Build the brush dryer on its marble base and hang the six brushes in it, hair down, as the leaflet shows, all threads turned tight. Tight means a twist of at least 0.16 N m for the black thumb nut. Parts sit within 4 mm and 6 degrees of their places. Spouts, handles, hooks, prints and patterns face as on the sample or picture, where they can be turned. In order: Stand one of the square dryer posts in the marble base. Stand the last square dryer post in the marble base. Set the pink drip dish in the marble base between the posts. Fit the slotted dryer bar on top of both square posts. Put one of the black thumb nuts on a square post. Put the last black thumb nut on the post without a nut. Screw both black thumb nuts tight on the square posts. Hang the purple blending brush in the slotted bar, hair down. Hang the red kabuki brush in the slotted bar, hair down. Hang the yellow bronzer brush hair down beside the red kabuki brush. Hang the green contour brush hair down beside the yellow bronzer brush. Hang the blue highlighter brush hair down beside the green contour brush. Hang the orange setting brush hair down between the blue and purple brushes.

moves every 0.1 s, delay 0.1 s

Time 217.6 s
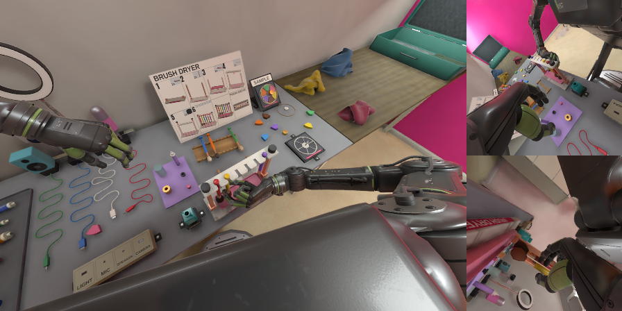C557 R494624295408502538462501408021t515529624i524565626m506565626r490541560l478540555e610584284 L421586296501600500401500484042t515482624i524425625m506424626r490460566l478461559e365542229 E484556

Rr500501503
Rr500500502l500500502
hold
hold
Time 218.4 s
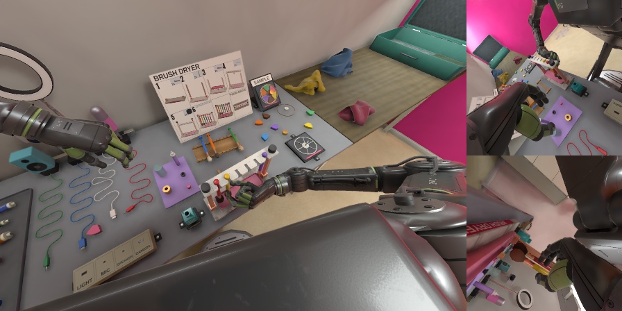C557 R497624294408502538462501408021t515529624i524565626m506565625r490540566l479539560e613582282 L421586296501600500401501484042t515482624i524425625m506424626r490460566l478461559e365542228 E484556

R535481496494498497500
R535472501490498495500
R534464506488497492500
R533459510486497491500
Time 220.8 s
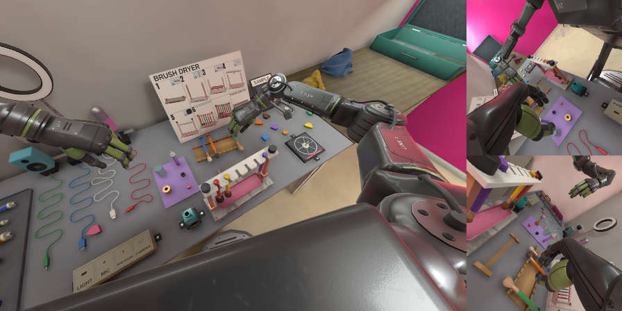C557 R503623357474596508417483446020t515529624i523564626m506565625r490540566l479539560e583571315 L421586296500600500401500484042t515482624i524425625m506424626r490460566l478461559e365542228 E484556

R494530525495509486500
R495531522496508488500
R497526514498505492500
R499519506500502496500
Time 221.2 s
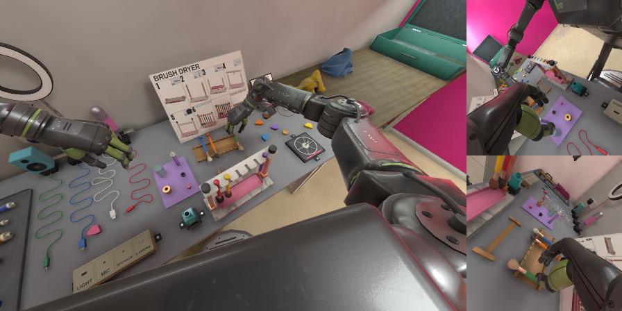C557 R501638369497600501409498459020t515529624i523564626m506565625r490540566l479539560e562574322 L421586296501600500401500484042t515482624i524425625m506424626r490460566l478461559e365542228 E484556

R501509501
hold
R501499499
R501499499500500500500
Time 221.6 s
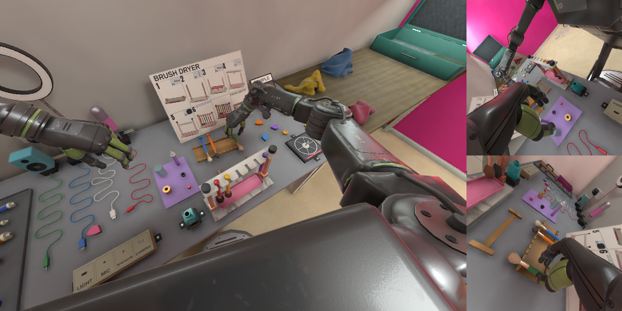C557 R500642370499600501408500460020t515529624i523564626m506565625r490540566l479539560e560575322 L421586295501600500401501484042t515482624i524425625m506424626r490460566l478461559e365542228 E484556

hold
hold
hold
R502505499t500498500i500503500m500502500
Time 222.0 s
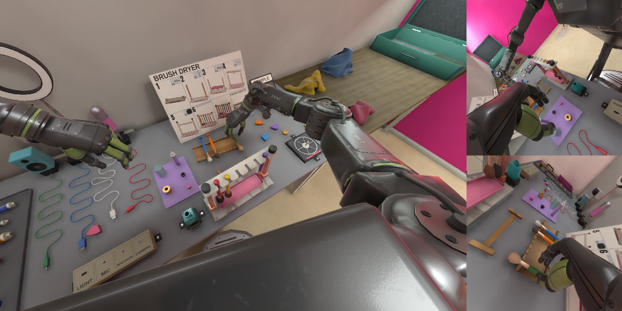C557 R500642370499600501408500460020t515529624i523564626m506565625r490540566l479539560e560575322 L421586296501600500401501484042t515482624i524425625m506424626r490460566l478461559e365542228 E484556

R502511498
R501513498t500498500
R501512499
R501511499
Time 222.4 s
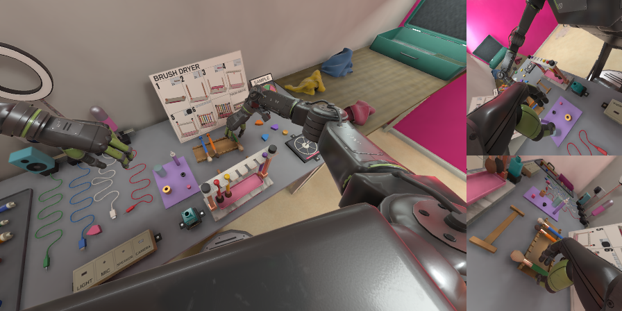C557 R501648370499600501408500460025t515527624i523567626m506567625r490540566l479539560e558577321 L421586296501600500401501484042t515482624i524425625m506424626r490460566l478461559e365542228 E484556

R501508499
R501503499
hold
hold
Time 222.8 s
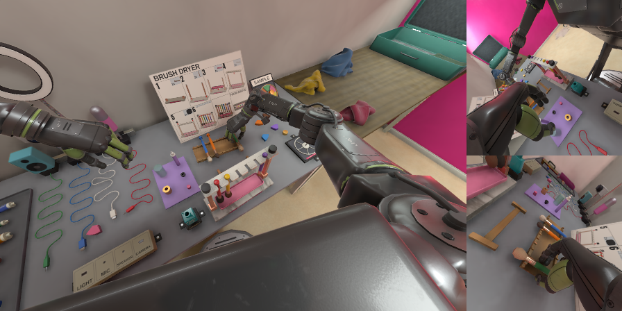C557 R501650370499600501408500460025t515527624i523567626m506567625r490540566l479539560e556578321 L421586296501600500401501484042t515482624i524425625m506424626r490460566l478461559e365542228 E484556

R501499499500501500500t500505500i500494500m500496500
hold
Rt500505500i500494499m500496500
R501499499500499500500t500504500i500494499m500496500
Rt500504500i500495500m500496500
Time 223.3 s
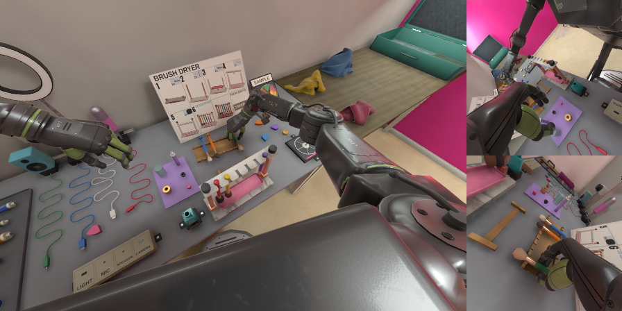C557 R501650370499600501408500461015t515532624i523561625m506562625r490540566l479539560e556578321 L421586296501600500401501484042t515482624i524425625m506424626r490460566l478461559e365542228 E484556

Rt500504500i500501500m500496500
Rt500499500m500496500
Rt500501500i500499500m500501500
Rt500506498i500495499m500498499r500500499l500500499
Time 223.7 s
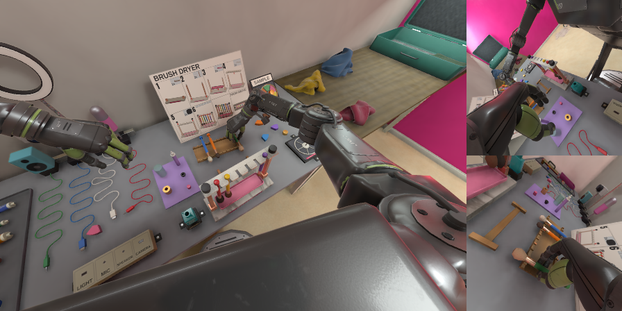C557 R501650370499600501408500460012t515533625i524560625m506559626r490540566l479539560e556578321 L421586296501600500401501484042t515482624i524425625m506424626r490460566l478461559e365542228 E484556

Rt501512496i499493498m500496498r500500497l501500497
R501497499t501514495i499493497m500494497
R500491499t501513496i499493498r500500497l501501497
R501484498r500500497l501500497
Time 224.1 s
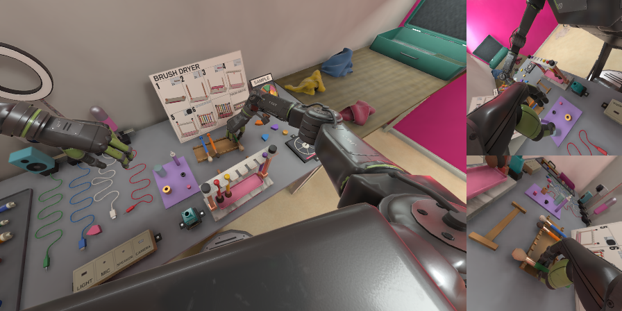C557 R501650370499600501408500460009t515535624i524558625m507559625r490540564l479539557e556578321 L421586296501600500401501484042t515482624i524425625m506424626r490460566l478461559e365542228 E484556

R504477496501499501500r500500497l500500498
R510473494503499502500r500500497l500500498
R522476487505497506500
R534481480508495511500t502512496r500501497l500501498
